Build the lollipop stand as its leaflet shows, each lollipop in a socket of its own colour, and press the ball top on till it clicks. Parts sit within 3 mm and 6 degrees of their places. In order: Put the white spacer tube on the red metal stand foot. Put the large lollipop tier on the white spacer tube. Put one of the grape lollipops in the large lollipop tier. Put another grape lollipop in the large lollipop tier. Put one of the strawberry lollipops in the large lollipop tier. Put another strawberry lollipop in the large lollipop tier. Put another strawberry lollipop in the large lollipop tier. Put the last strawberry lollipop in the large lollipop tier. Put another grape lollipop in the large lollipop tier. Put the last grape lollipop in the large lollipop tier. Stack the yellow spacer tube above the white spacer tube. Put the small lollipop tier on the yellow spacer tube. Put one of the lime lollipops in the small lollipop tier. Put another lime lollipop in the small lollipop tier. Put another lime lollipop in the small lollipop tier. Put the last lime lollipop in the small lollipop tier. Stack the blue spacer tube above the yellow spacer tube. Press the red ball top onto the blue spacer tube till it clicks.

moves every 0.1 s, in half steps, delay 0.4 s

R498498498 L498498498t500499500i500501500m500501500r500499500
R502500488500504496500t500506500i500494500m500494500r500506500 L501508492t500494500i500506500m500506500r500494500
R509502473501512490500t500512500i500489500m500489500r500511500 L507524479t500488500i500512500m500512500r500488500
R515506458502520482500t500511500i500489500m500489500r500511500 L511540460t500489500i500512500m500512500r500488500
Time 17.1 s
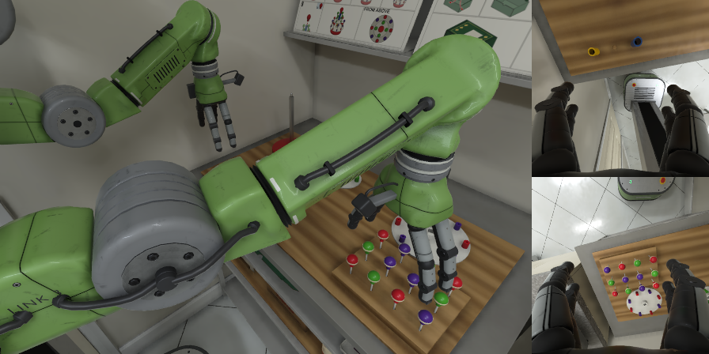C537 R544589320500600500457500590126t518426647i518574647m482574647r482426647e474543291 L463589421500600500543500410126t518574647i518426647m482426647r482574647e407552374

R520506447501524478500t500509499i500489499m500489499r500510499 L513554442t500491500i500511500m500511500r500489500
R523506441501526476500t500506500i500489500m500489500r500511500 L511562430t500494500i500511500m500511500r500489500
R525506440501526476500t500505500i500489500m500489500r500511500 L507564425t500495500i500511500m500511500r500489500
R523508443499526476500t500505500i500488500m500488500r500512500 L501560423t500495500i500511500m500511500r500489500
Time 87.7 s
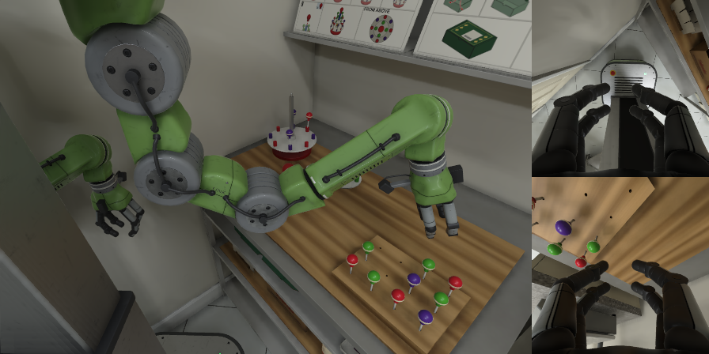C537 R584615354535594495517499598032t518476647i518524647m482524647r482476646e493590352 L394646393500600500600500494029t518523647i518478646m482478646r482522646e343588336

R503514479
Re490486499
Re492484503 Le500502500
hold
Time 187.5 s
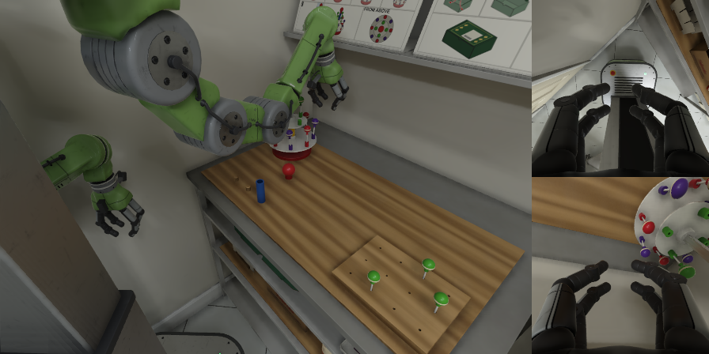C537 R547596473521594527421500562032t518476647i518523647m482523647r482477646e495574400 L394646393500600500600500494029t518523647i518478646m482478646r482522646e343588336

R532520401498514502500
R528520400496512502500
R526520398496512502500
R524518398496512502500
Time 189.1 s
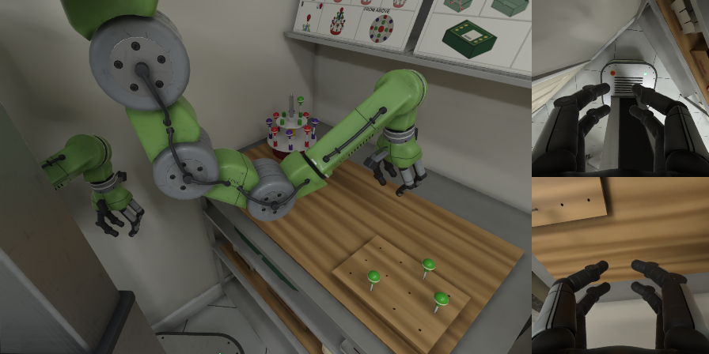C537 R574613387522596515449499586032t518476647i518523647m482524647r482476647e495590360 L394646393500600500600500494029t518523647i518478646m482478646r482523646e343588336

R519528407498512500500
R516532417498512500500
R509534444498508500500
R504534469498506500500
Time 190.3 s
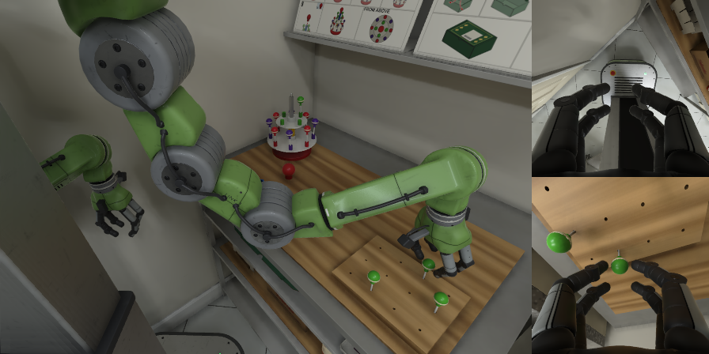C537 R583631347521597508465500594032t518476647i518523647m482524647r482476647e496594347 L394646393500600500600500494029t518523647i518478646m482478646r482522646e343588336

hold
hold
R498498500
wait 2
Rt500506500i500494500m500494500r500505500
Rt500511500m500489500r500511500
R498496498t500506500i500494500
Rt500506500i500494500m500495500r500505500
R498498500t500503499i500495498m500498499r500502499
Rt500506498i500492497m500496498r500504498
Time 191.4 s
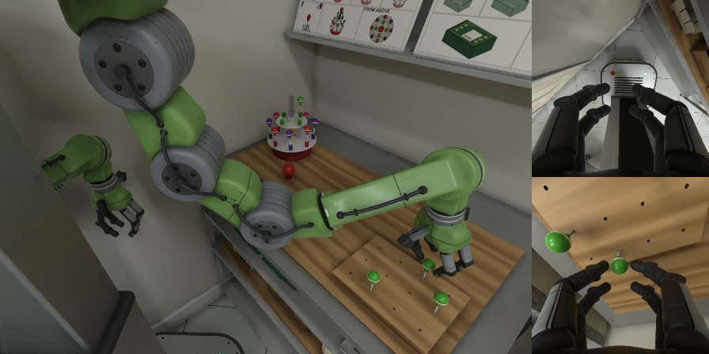C537 R583631347521597508465500594023t518481647i518520647m482519647r482480647e496594347 L394646393500600500600500494029t518523647i518478646m482478646r482522646e343588336

hold
R498494500t500508497i500490497m500495498r500505498
R498476500r500503499
R498456500
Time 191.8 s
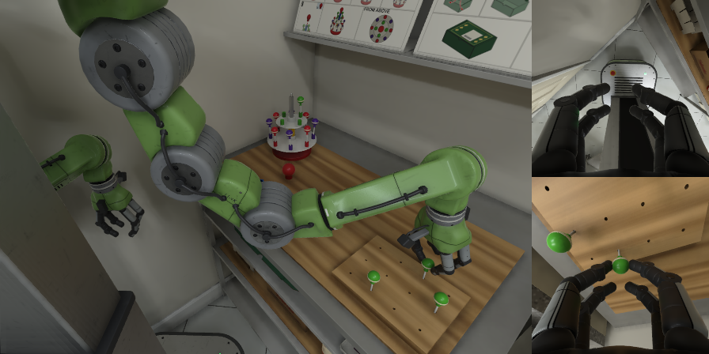C537 R583631347521597508465500594019t518483648i518519647m482514646r482486646e496594347 L394646393500600500600500494029t518523647i518478646m482478646r482522646e343588336

R496446500500498500500
R495444507500496500500
R483448526500490500500
R468452552500482502500
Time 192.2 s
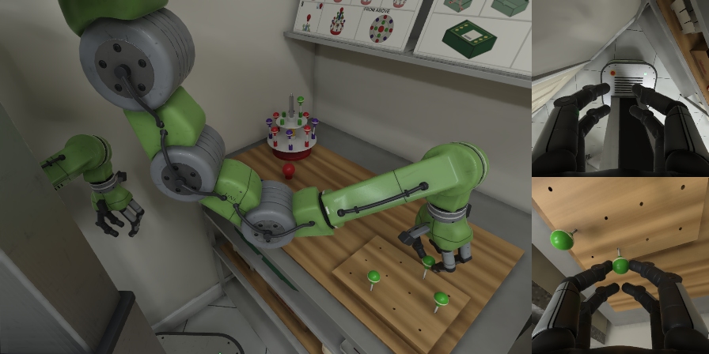C537 R583628347522597508466500594018t518484647i518518647m482509644r482491644e496593347 L394646393500600500600500494029t518523647i518478646m482478646r482523646e343588336

R455458574500476502500
R446462585500474500500
R443470592500472500500
R443474594500472502500
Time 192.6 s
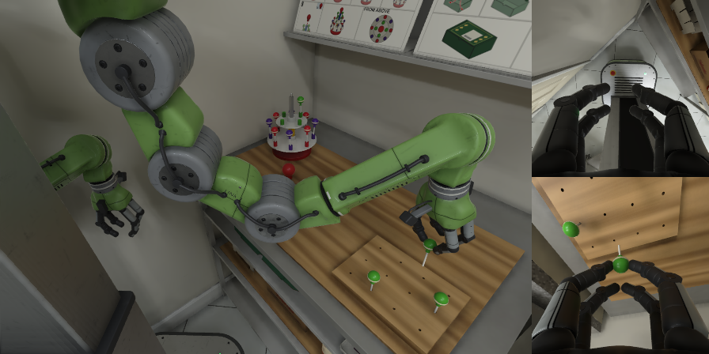C537 R580617350521597509461500592018t518484647i518518647m482508644r482491644e498590347 L394646393500600500600500494029t518523647i518478646m482478646r482523646e343588336

R443476592500472502500
R441478592500472502500
R441478594500472502500
R441478592500474502500
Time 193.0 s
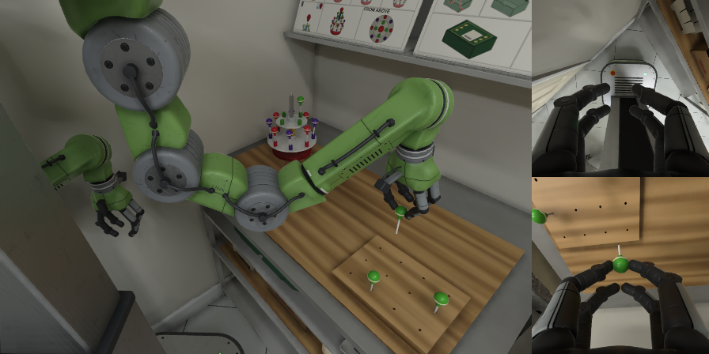C537 R569609369519597513444501583018t518484647i518518647m482508644r482491644e492589353 L394646393500600500600500494029t518523647i518478646m482478646r482523646e343588336

R441478592502474502500
R441478592502472500500
R441478592502472500500
R443478590500472502500
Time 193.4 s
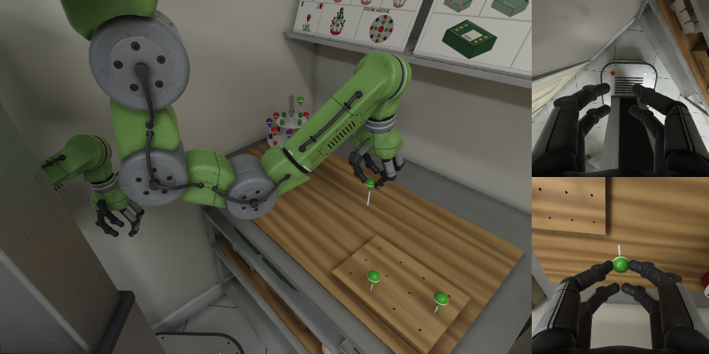C537 R557604389516597516428501570018t518484647i518518647m482508644r482491644e486586358 L394646393500600500600500494029t518523647i518478646m482478646r482523646e343588336

R443478590500472502500
R443478590502474500500
R443476592502474500500
R445476591502474502500
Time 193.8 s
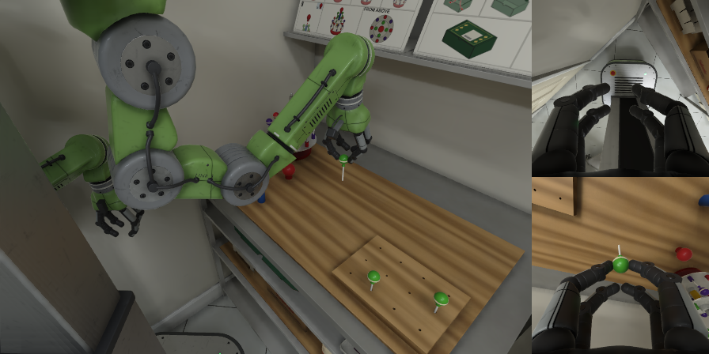C537 R545600409513597519416501554018t518484647i518518647m482508644r482491644e482582363 L394646393500600500600500494029t518523647i518478646m482478646r482523646e343588336

R447476591502472502500
R451476593502472500500
R453476594502474500500
R458476596502474500500
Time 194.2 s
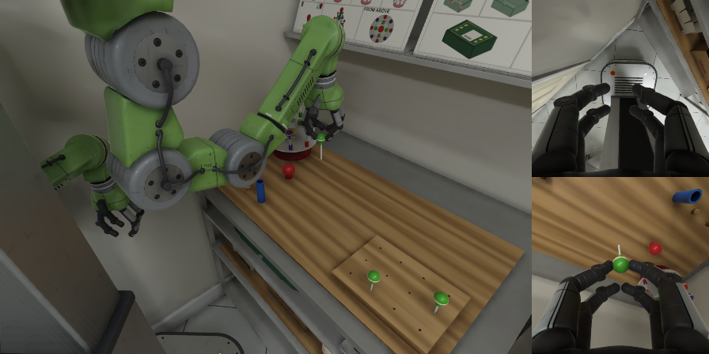C537 R532595429509598520407501536018t518484647i518518647m482508644r482491644e481577370 L394646393500600500600500494029t518523647i518478646m482478646r482523646e343588336

R462476597502472500500
R466476599502472500500
R472476598502474500500
R476476600502474500500
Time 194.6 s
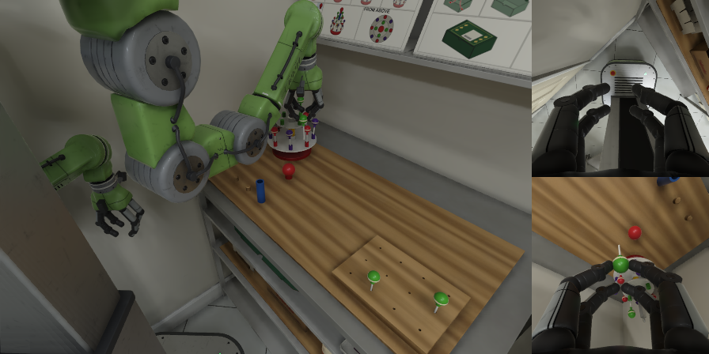C537 R522591449504598521402500517018t518484647i518518647m482508644r482491644e482572381 L394646393500600500600500494029t518523647i518478646m482478646r482522646e343588336

R480478601504474500500
R482482601504474500500
R484490599504474500500
R485502593504476500500
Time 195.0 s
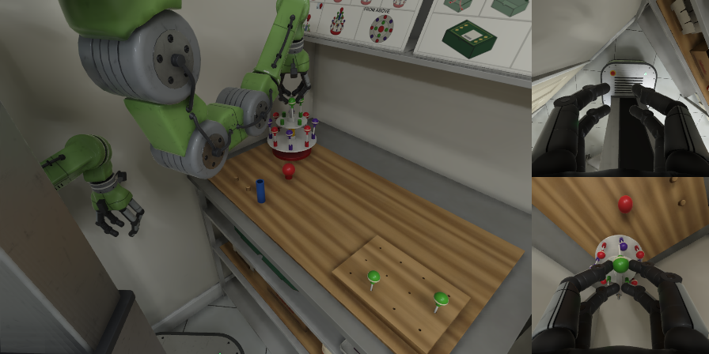C537 R515586471500598521400500497018t518484647i518518647m482508644r482491644e484565397 L394646393500600500600500494029t518523647i518478646m482478646r482522646e343588336

R489522574504478500500
R492538549504482500500
R497542525504488500500
R501536508504494500500
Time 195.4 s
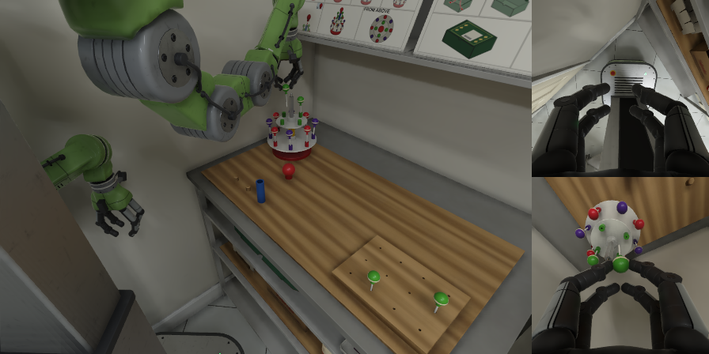C537 R511584493495598520403500477018t518484647i518518647m482508644r482491644e486556414 L394646393500600500600500494029t518523647i518478646m482478646r482522646e343588336

R502522500504498500500
hold
hold
hold
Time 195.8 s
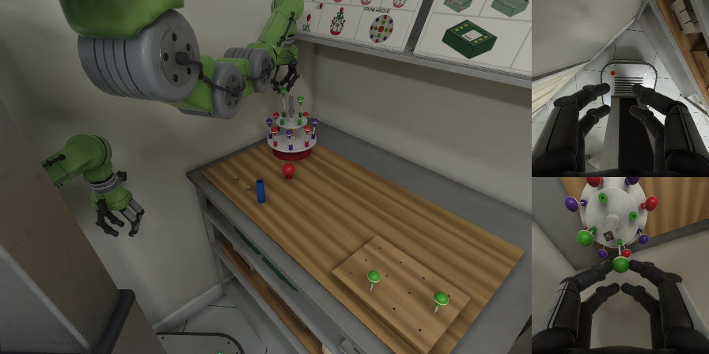C537 R509592503492598520406499466018t518484647i518518647m482508644r482491644e487551421 L394646393500600500600500494029t518523647i518478646m482478646r482523646e343588336

hold
hold
R500498496
R499498494
R499498494
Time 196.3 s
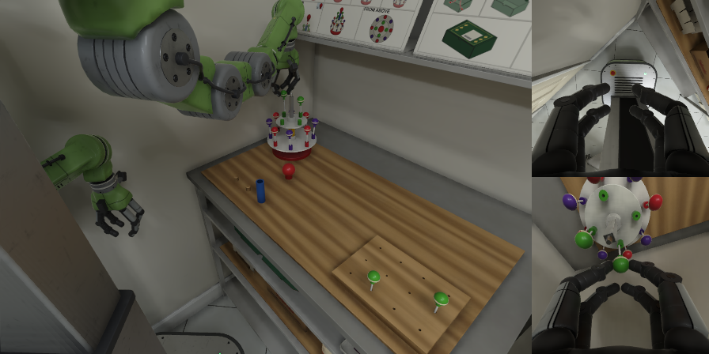C537 R509594503492597521406500466018t518484647i518518647m482508644r482491644e487553421 L394646393500600500600500494029t518523647i518478646m482478646r482523646e343588336

hold
hold
hold
R494500501
R490502501
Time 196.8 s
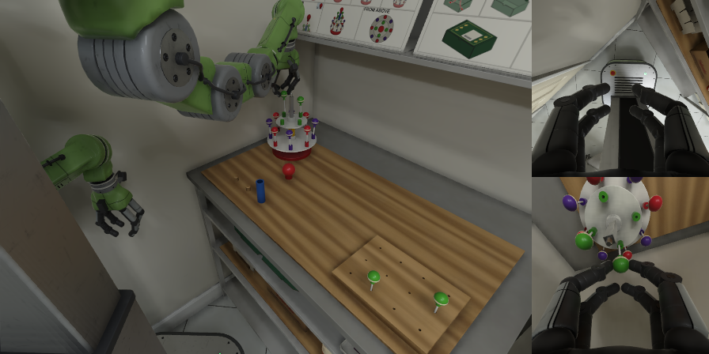C537 R510594503492597521406500466018t518484647i518518647m482508644r482491644e487553420 L394646393500600500600500494029t518523647i518478646m482478646r482523646e343588336

R492502501
R496504499
R498506498498500500500
R500508500496500500500
R500508502496500500500
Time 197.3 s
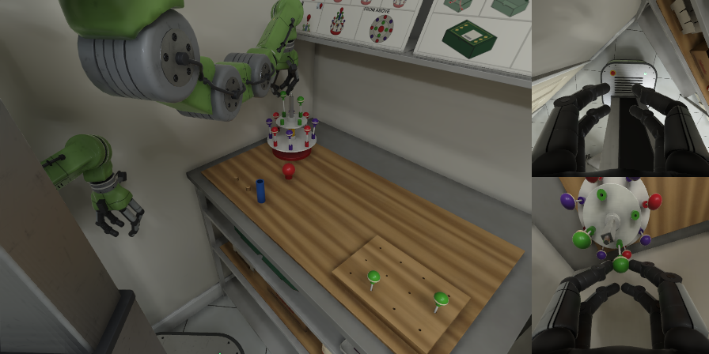C537 R509595503492597521406500466018t518484647i518518647m482508644r482491644e486553421 L394646393500600500600500494029t518523647i518478646m482478646r482522646e343588336

R498508502496500502500
R498510500494500503500
R500508500
R498508498498500500500
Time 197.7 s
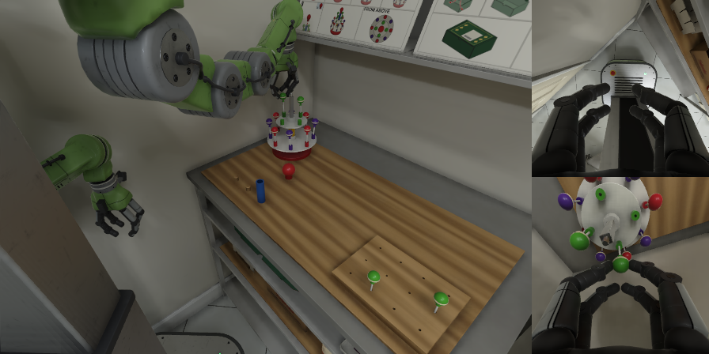C537 R509596504492598519406499466018t518484647i518518647m482508644r482491644e486552421 L394646393500600500600500494029t518523647i518478646m482478646r482523646e343588336

R498506498498500500500
hold
hold
R498500496
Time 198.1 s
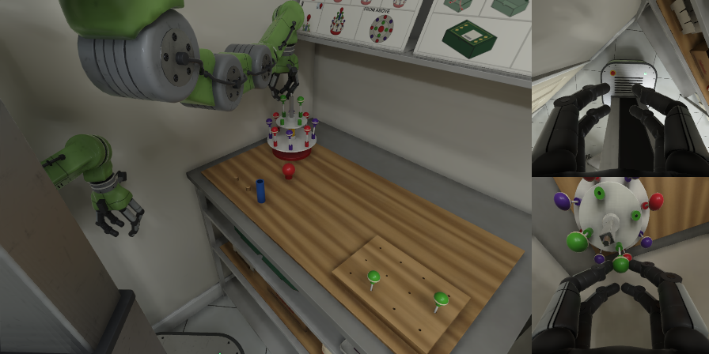C537 R509599504491598516406497466018t518484647i518518647m482508644r482491644e487549423 L394646393500600500600500494029t518523647i518478646m482478646r482523646e343588336

hold
hold
hold
hold
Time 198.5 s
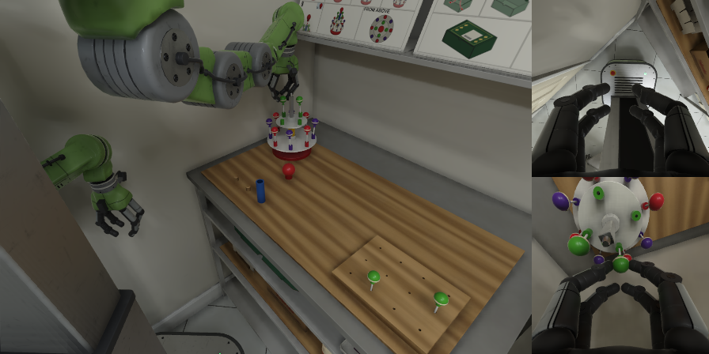C537 R509600505490598515406496466018t518484647i518518647m482508644r482491644e487548423 L394646393500600500600500494029t518523647i518478646m482478646r482523646e343588335

Rt500504499i500494498
R500498498500498500500t500501500i500499500
Rt500499500i500501500m500501500r500499500
R500494496500502500500t500499500i500502500m500502500r500498500
R498474496500504500500t500498499i500502499m500503500r500497500
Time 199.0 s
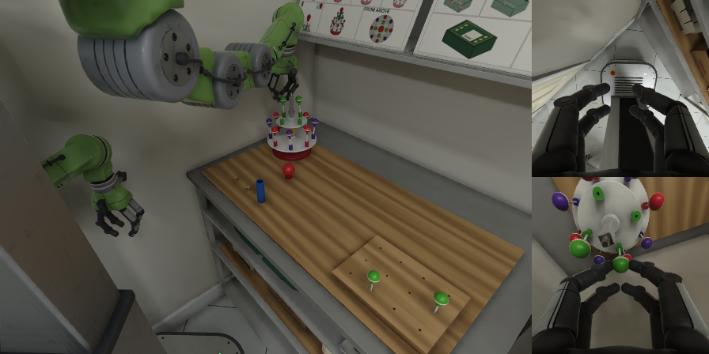C537 R509600505490598515406496466018t518484647i518518647m482508644r482491644e487549423 L394646393500600500600500494029t518523647i518478646m482478646r482523646e343588336

R499454492500506500500t500497499i500503499m500504500r500496500
R504444481502512498500t500493500i500506500m500510501r500490501
R510448465502518498500t500494500i500504500m500511502r500489502
R518458447502522498500i500502500m500510502r500491502
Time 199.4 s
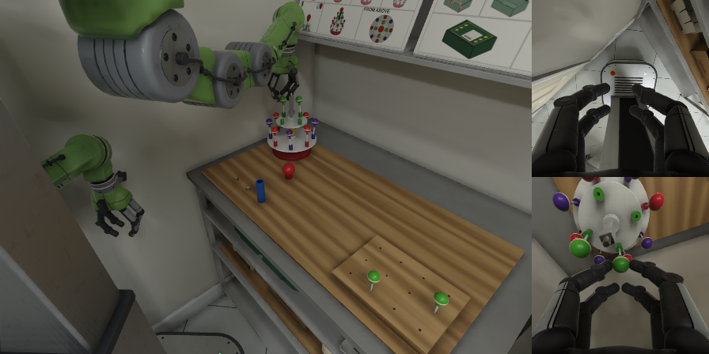C537 R509598504490598515406496466022t518482647i518520647m482510644r482490644e487548424 L394646393500600500600500494029t518523647i518478646m482478646r482522646e343588336

R526472430502526498500t500499500r500494502
R534488415501530496500i500499500r500497501
R539498407501532496500m500502501
R541508404501532496500e500540432 Le502502502
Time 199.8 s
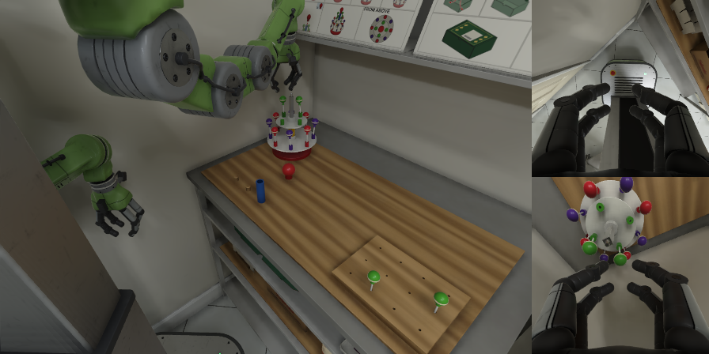C537 R510588500493598518403498476033t518476647i518525647m482519645r482481645e487549421 L394646393500600500600500494029t518523647i518478646m482478646r482522646e343588336

R539514405501532496500
R539518407501532496500
R539520407500532498500
R539520407500534498500
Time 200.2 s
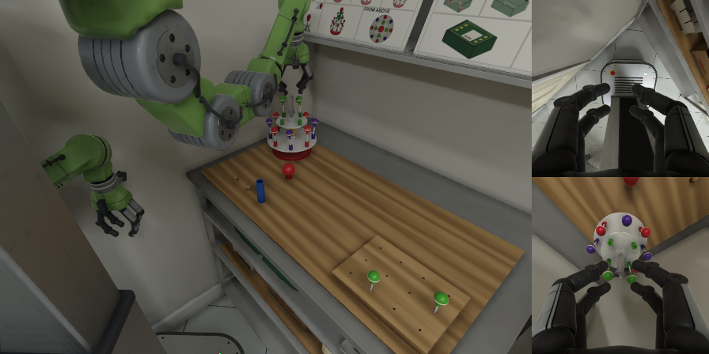C537 R518586482501598521400501498032t518476647i518524647m482523646r482477647e488560410 L394646393500600500600500494029t518523647i518478646m482478646r482523646e343588336

R539522408501534496500
R541522408501532496500
R541520408501532496500
R539520408501534496500
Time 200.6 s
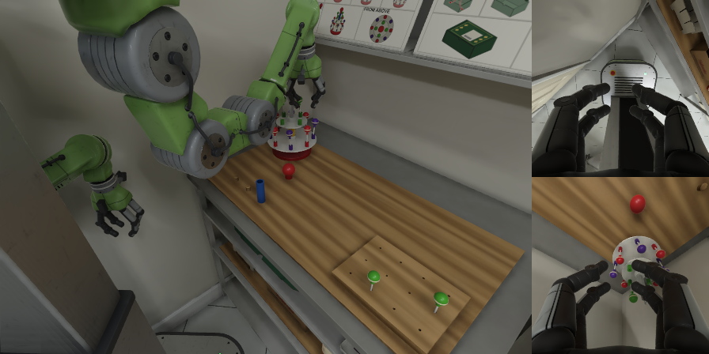C537 R527590462508597523402503522032t518476647i518524647m482524647r482477647e487569395 L394646393500600500600500494029t518523647i518478646m482478646r482523646e343588336

R539522408501534496500
R539522408501532496500
R541520410501532496500
R541520410501534496500
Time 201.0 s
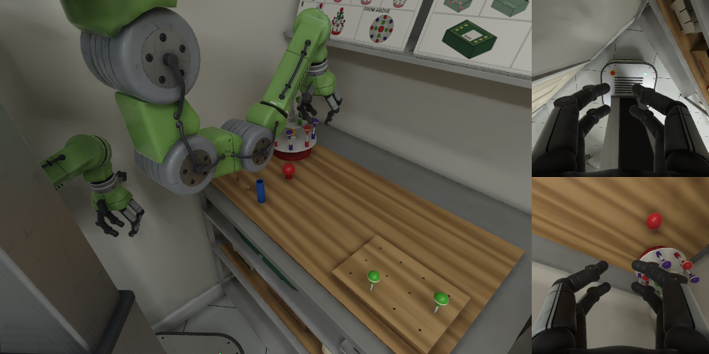C537 R536594443517596522411505545032t518476647i518524647m482524647r482477647e485577382 L394646393500600500600500494029t518523647i518478646m482478646r482523646e343588336

R539522410501534496500
R537522409501532496500
R535520409501532496500
R531520409501534496500
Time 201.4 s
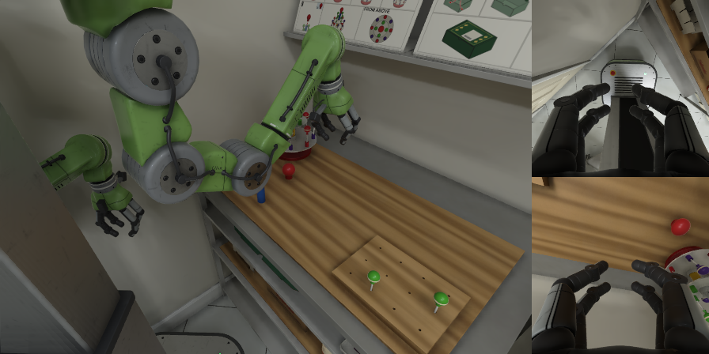C537 R545599424525595520424506565032t518476647i518524647m482524647r482477647e483584372 L394646393500600500600500494029t518523647i518478646m482478646r482522646e343588336

R525520406501534496500
R516520405503532496500
R510520404501532494500
R502520405501534494500
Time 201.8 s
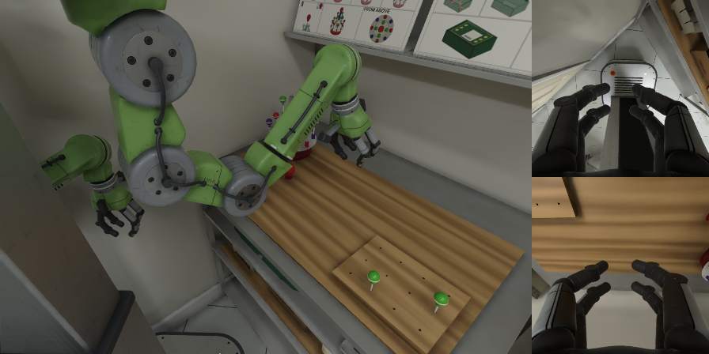C537 R554604402532594514445506583032t518476647i518524647m482524647r482477647e480591362 L394646393500600500600500494029t518523647i518478646m482478646r482523646e343588336

R494520404501534496500
R484518405501532496500
R476518406501532496500
R469520409503534496500
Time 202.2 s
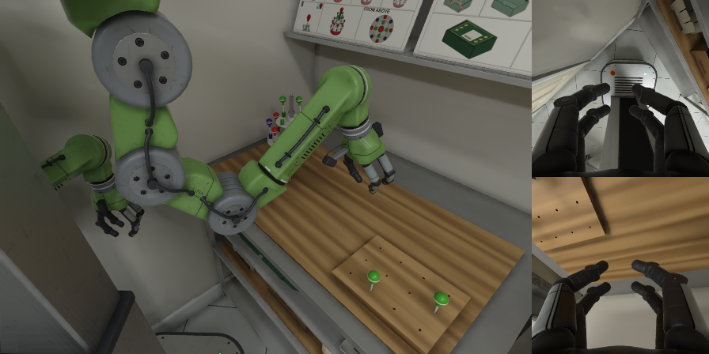C537 R557608384538592509464506593032t518476647i518524647m482524647r482477647e476595357 L394646393500600500600500494029t518523647i518478646m482478646r482523646e343588336

R465522412503534496500
R463528416501532496500
R466538420502532498500
R472550433502530498500
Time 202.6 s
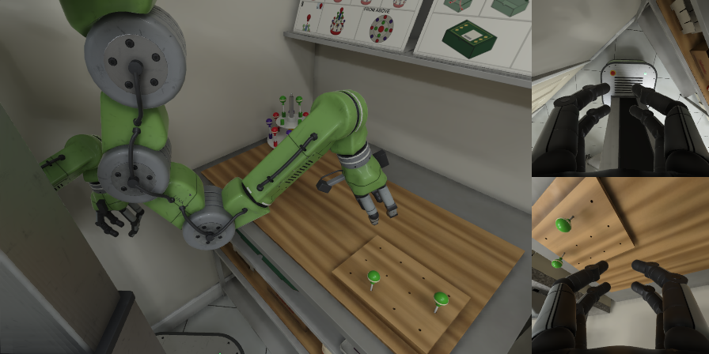C537 R553612364542591502488504599032t518476647i518524647m482524647r482477647e466598351 L394646393500600500600500494029t518523647i518478646m482478646r482523646e343588336

R480556450500526496500
R488556471500520496500
R495550489500514498500
R498542498500508500500
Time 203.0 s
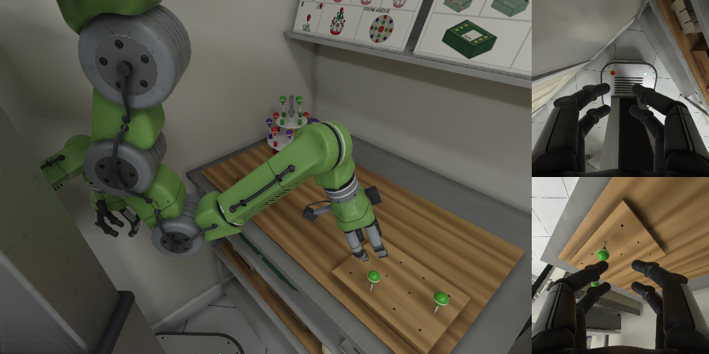C537 R546619346544590494512501599032t518476647i518524647m482524647r482477647e453601350 L394646393500600500600500494029t518523647i518478646m482478646r482522646e343588336

R498534500
R500520500
hold
hold
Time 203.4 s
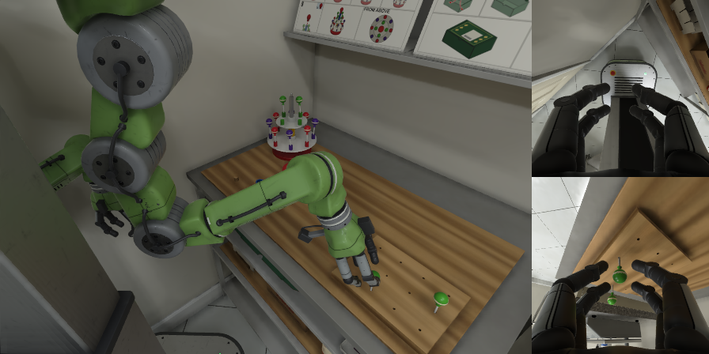C537 R544630340544589489525500597032t518476647i518524647m482524647r482477647e445602350 L394646393500600500600500494029t518523647i518478646m482478646r482522646e343588336

R498498500
hold
hold
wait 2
R500500500
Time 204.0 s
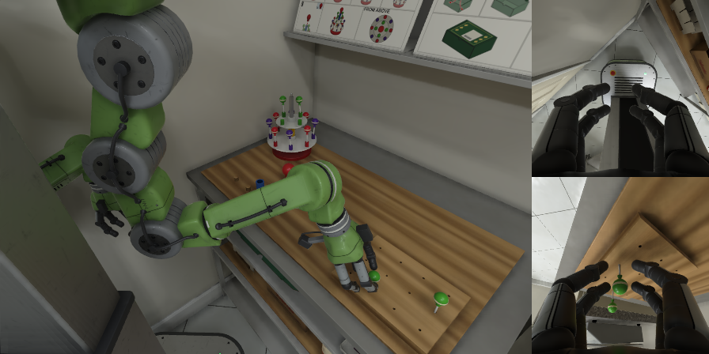C537 R544634340544589488525500597032t518476647i518524647m482524647r482477647e443602350 L394646393500600500600500494029t518523647i518478646m482478646r482523646e343588336

R500500502
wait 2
R500500500
hold
Rt500503500i500497500m500497500r500503500
R500500498t500509500i500491500m500491500r500509500
Rt500502499i500497499m500497499r500503499
Rt500505499i500492498m500492498r500508498
Rt500504500i500496500m500499500r500501500
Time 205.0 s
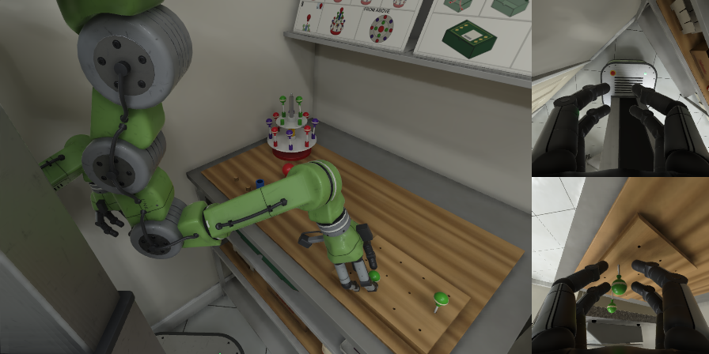C537 R544634341544589488525500597031t518476647i518523647m482524647r482477647e443602350 L394646393500600500600500494029t518523647i518478646m482478646r482522646e343588336

Rt500504501m500501501r500499501
Rt500504500i500497501m500501500
Rt500501499i500498499m500495498r500505498
R498496500t500504498i500494497m500490497r500510497
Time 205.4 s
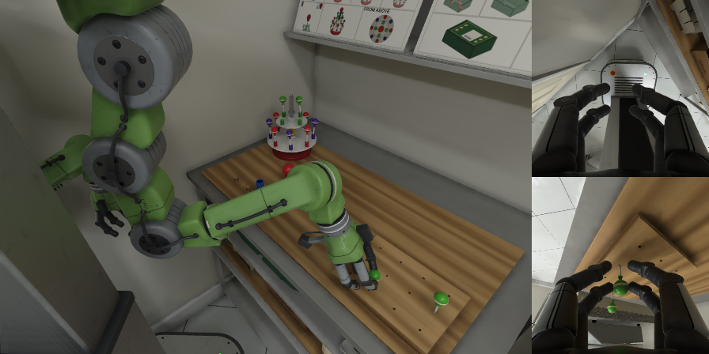C537 R544634340544589488525500597019t518482646i518517646m482518646r482482646e443602350 L394646393500600500600500494029t518523647i518478646m482478646r482522646e343588336

R498478500
R500458500i500496499
R500450500
R500446504500496500500
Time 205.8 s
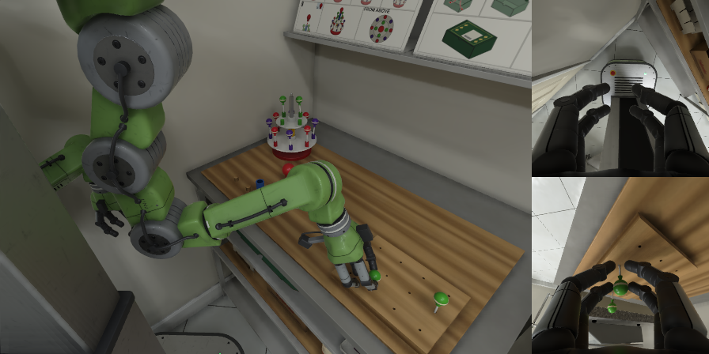C537 R544634340544589488525500597011t518486646i518513646m482518646r482482646e443602350 L394646393500600500600500494029t518523647i518478646m482478646r482522646e343588336

R503448524500488500500
R508450545500480500500
R513458569500474500500
R515468585500470500500
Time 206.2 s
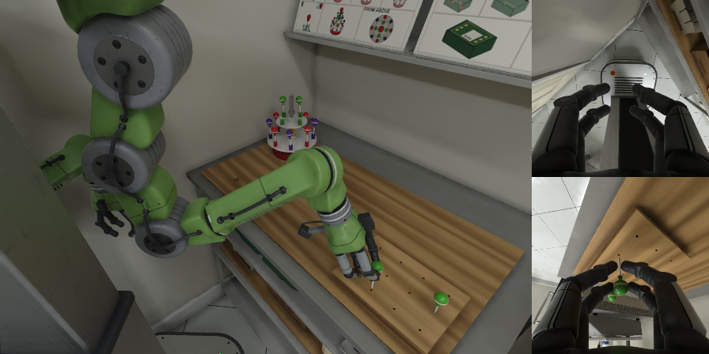C537 R544624341544589489524500597004t518489645i518509644m482517646r482483646e447602350 L394646393500600500600500494029t518523647i518478646m482478646r482522646e343588336

R513476591500468500500
R512478593502468500500
R508480594502470500500
R504480594502470500500
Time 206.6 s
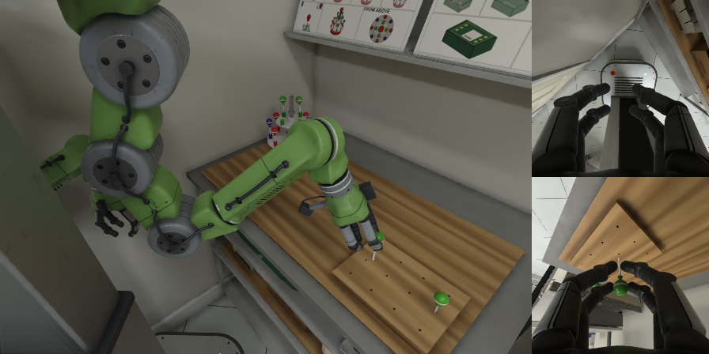C537 R546616352546589495510501600003t518489645i518508644m482517646r482483646e451601349 L394646393500600500600500494029t518523647i518478646m482478646r482523646e343588336

R498480595502468502500
R492480596502468500500
R487480592502468500500
R483480593502468500500
